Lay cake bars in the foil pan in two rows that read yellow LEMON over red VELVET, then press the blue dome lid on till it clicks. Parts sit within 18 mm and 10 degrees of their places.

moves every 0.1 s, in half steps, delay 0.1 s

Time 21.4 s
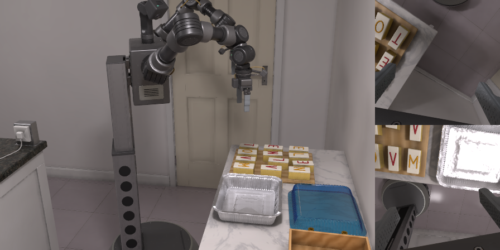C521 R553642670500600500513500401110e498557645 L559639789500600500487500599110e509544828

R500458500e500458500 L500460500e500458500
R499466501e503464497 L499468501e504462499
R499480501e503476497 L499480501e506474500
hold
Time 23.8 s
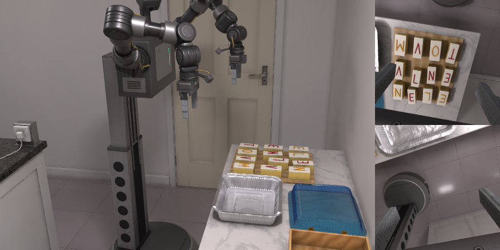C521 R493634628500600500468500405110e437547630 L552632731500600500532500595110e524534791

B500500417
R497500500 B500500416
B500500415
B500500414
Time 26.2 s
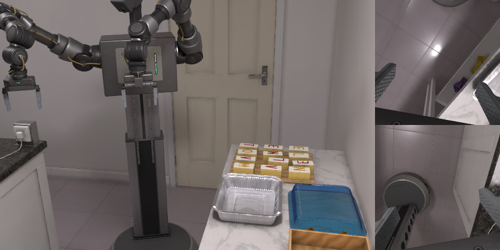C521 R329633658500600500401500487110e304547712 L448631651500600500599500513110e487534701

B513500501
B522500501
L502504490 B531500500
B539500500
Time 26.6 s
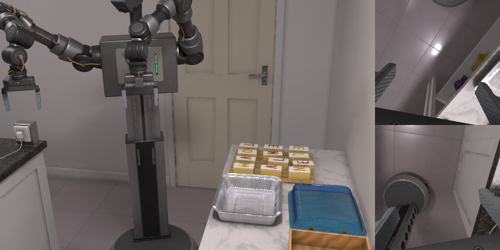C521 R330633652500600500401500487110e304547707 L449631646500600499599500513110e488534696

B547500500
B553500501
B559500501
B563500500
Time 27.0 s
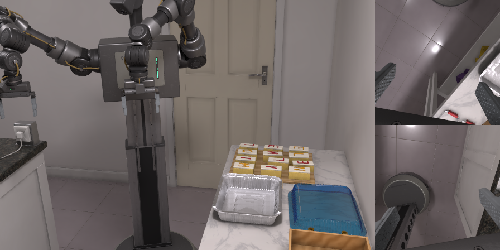C521 R333633631500600500401500486110e307547688 L452631624500600500599500513110e490534677

B566500500
B569500500
B572500500
B571500500
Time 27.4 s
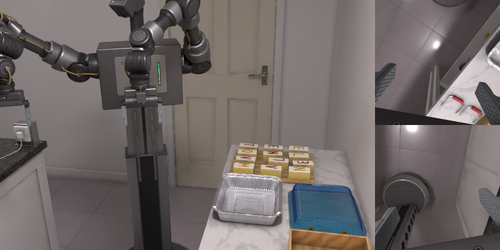C521 R337633602500600500401500486110e311547660 L456631596500600500599500513110e494534649

B569500501
B569500501
B564500500
B561500500
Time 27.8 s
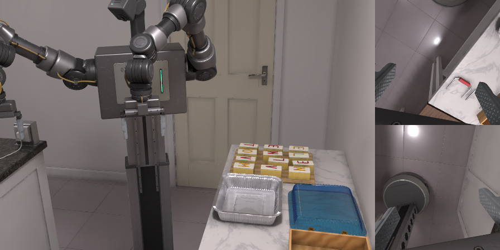C521 R341634572500600500401500486110e315547630 L460632566500600500599500514110e498534619

B555500500
B549500500
B542500500
B534500500
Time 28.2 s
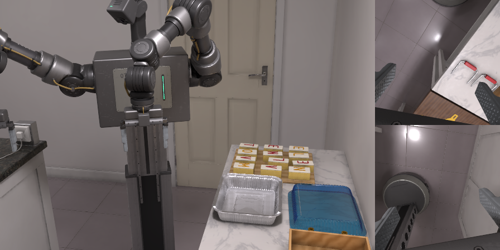C521 R344634549500600501401500486110e318547606 L463632542500600500599500514110e502534595

B526500500
B518500500
hold
B502500504
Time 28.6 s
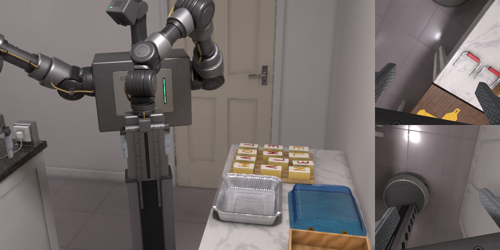C521 R346634539500600501401500486110e320547594 L465632533500600500599500514110e503534583

B500500511
B500500521
L504500499 B499500532
R506500495 B500500542
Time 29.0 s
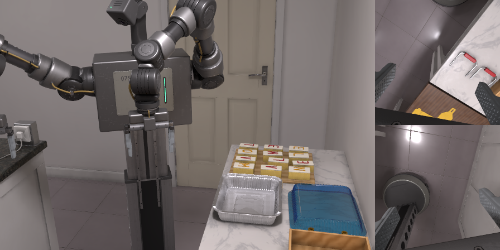C521 R350633536500600500402500482110e322547590 L469631535500600500598500518110e505534585

R507500493 B500500551
L506500500 B500500558
B500500564
R501498504 B500500570
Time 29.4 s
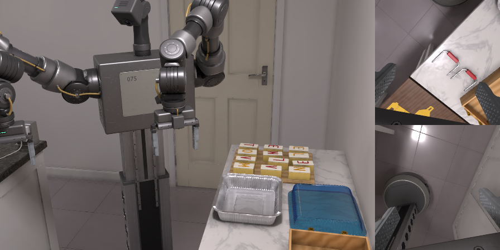C521 R371634520500600500406500467110e333547572 L489632538500600500594500533110e516534593

B500500576
R503500500 B500500579
B500500580
L503500500 B500500583
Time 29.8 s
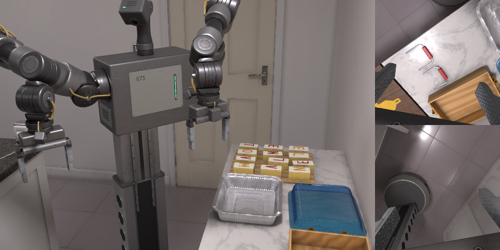C521 R404634506500600500415500447110e355547548 L515631550500600500585500553110e528534609

B500500583
B500500580
B500500577
B500500573
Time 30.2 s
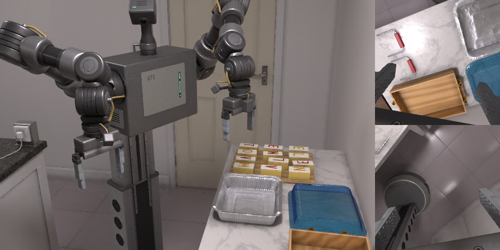C521 R442633499500600500431500428110e384547528 L539631569500600500569500572110e537534629

B500500568
B500500560
R497500500 L497500500 B500500553
B500500545
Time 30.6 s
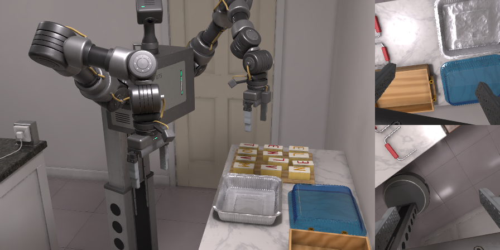C521 R473634501500600500446500416110e412547517 L555631588500600500554500584110e541534647

B500500536
R496500501 B500500526
L499500499 B500500515
R496500498 L497500497
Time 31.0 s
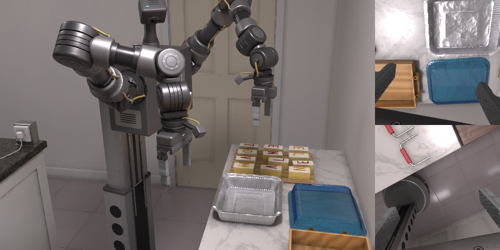C521 R488633504500600500454500411110e428547514 L561632598500600500546501589110e542534658

hold
hold
hold
hold
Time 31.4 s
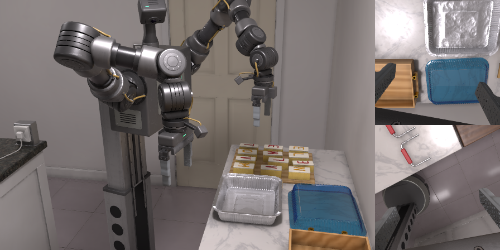C521 R488634504500600500455500411110e429547514 L560632598500600500545500589110e542534658

R501498501
hold
hold
L500500500500498500500
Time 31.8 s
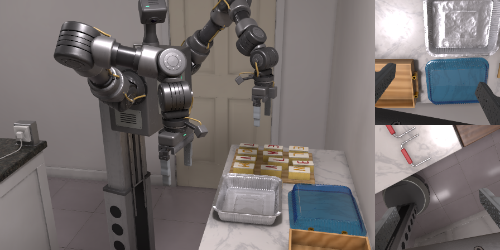C521 R488633504500600500455500411110e429547514 L561632598500600500545500589110e542534658

L505506509500484500500
L511512520500468500500
L519520532500458500500
L522526542500454500500e544512530
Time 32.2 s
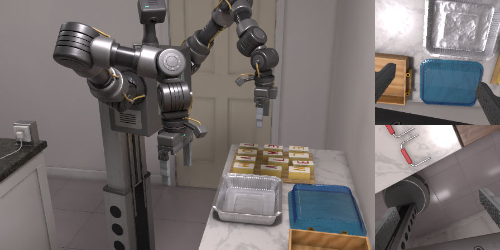C521 R488634503500600500455500411110e429547514 L562633600500600500531500595110e544534659

L528532551500450500500e558520539
L532534555500450500500e563528545
L533536557500448500500e567536549
L533536557500448500500e569542551
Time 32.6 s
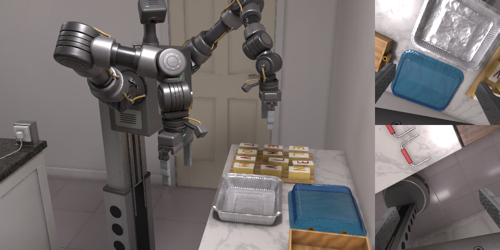C521 R488634504500600500455500411110e429547514 L568640611500600500496500600110e555538667

L532536558500444500500e560538551
L532536558501442499500
L532536558501440499500
L530536556500440500500e549542553
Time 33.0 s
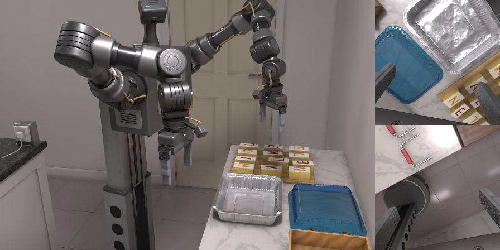C521 R488633504500600500455500411110e429547514 L575648623500600500455500590110e567546678

L532536558500438500500e549548556
L534536558500438500500
L534536558500436500500
L532536555500434500500
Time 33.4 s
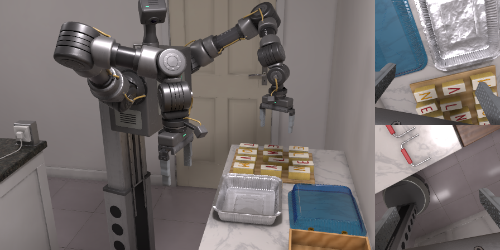C521 R488633504500600500455500411110e429547514 L582655635500600500421500561110e577555689

L530536556501432499500e529542552
L530536556501434499500e529548555
L532536555500434500500
L533536557500432500500
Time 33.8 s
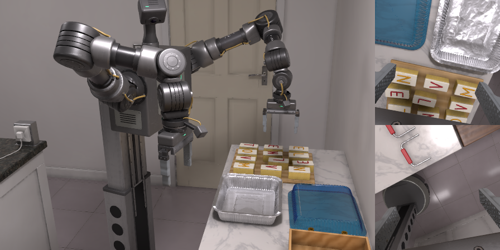C521 R488633504500600500455500411110e429547514 L588663647500600500401500516110e583563700

L532536558500430500500
L532536558500430500500
L532534555501430499500
L532536555501430499500
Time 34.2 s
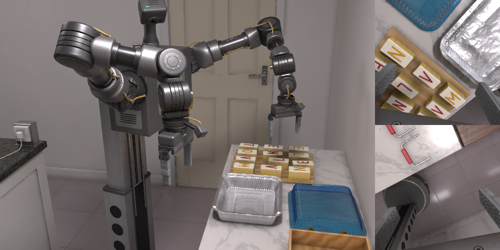C521 R488633504500600500455500411110e429547514 L595671659500600500406500466110e586572711

L532536555500432500500
L532538558500430500500e502530547
L533536557499432499500e501536548
L532536558501432499500e501546551
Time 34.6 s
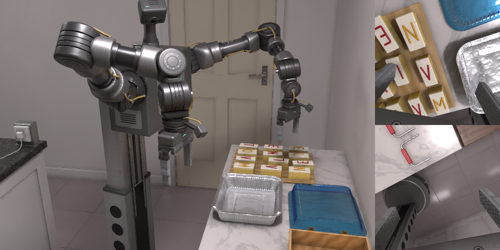C521 R488633504500600500455500411110e429547514 L602679671500600500435500424110e587579721

L530534556500432500500
L532536555500432500500
L533536557500432500500
L532536555501436499500
